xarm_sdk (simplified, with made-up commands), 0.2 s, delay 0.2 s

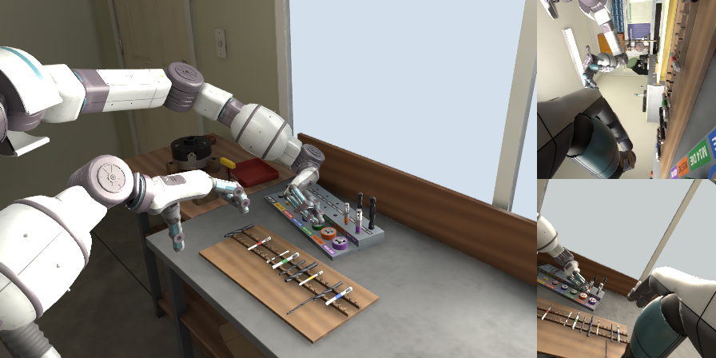R 578 162 281, 12 38 -92, 58 72 37, 119, tips 21 -14 152, 30 130 154, 6 130 154. L 665 543 96, 73 -54 -42, 36 83 -43, 0, tips 22 -48 151, 25 -67 153, 9 -54 89. Base. Camera 1068 -556 790, -40 81 -44, 91 42 -5
right.set_servo_cartesian([577.7, 162.3, 281.3, 157.9, -7.6, 144.5])
right.set_gripper_position(850)
right.move_thumb(21.3, -13.6, 151.9)
right.move_index(29.9, 129.6, 153.6)
right.move_middle(5.7, 130.1, 154.5)
left.set_servo_cartesian([665.1, 542.6, 96.1, -133.9, 53.0, -163.8])
left.set_gripper_position(0)
left.move_thumb(22.4, -48.2, 151.0)
left.move_index(25.0, -67.4, 152.5)
left.move_middle(8.5, -54.5, 88.8)
base.move(0.0, 0.0, 0.0)

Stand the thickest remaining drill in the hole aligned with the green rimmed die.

right.set_servo_cartesian([577.9, 161.9, 282.3, 157.8, -7.7, 144.5])
right.move_thumb(21.2, -13.5, 151.9)
right.move_index(30.0, 129.5, 153.6)
right.move_middle(5.7, 130.2, 154.5)
left.set_servo_cartesian([668.3, 486.6, 97.1, -171.6, 54.9, -218.6])
left.set_gripper_position(32)
left.move_thumb(20.9, -40.1, 153.3)
left.move_index(23.3, -76.1, 154.8)
left.move_middle(8.5, -54.3, 92.8)
base.move(0.1, -0.2, 0.0)
